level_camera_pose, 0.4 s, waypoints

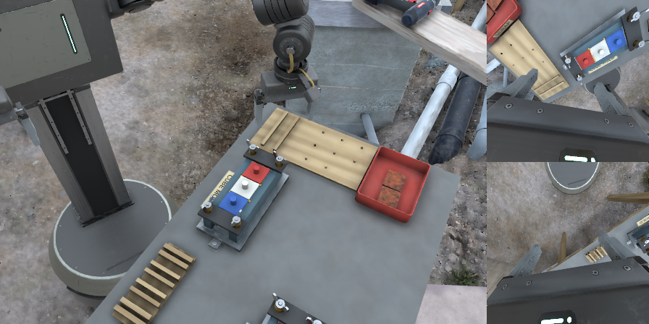R -452 579 513, 0 100 0, 85 0 53, 110. L 98 641 672, 0 100 0, -97 0 -22, 110. Base. Camera 1716, 1 76 64, 100 -1 0
R387645378500600500585500553110 L524660418500600500403500478110 B500500500

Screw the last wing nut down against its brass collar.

done
